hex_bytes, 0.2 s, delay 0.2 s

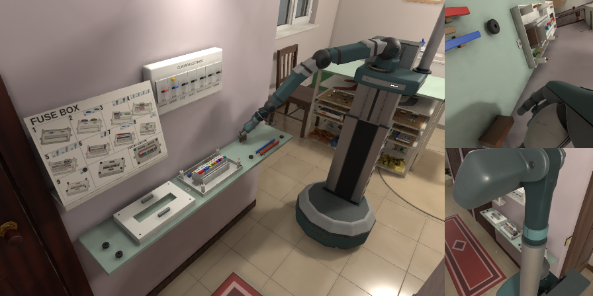R 154 882 1470, -30 84 45, -74 9 -66, 43, tips 15 7 124, 16 86 126, 6 44 74. Base. Camera 936, 1 56 83, 100 -3 0

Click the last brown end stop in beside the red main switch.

81D8088228008008008D5800800800800800800800800800800800800
